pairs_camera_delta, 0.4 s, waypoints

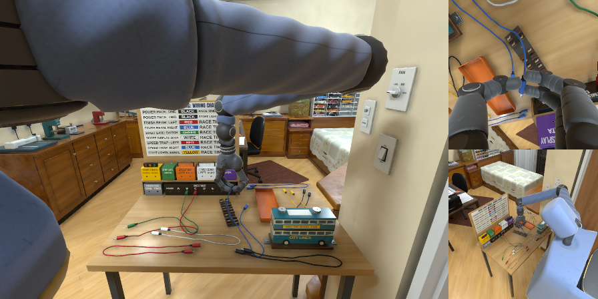R 36 174 892, 11 93 35, -88 -7 48, 3, tips 0 -14 159, 15 10 160, -15 12 161. Base. Camera 556, -2 -95 -31

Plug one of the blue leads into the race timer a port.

position x=-96 y=-3 z=-29 rotation rx=-2.4 ry=-7.7 rz=-6.3 grip=-3 thumb thumb_x=+0 thumb_y=+12 thumb_z=-8 index index_x=+0 index_y=-9 index_z=-5 middle middle_x=+0 middle_y=-12 middle_z=-6 | base forward=+0 left=+1 turn_left=+0.0
